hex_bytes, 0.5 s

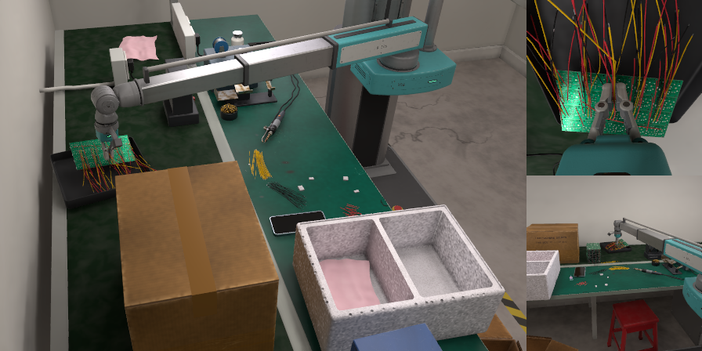R -448 1044 1385, -7 100 -5, -82 -9 -57, 2. Camera 1861, 2 62 78, 100 -3 0

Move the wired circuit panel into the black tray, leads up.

8027E08E4800800800FFF
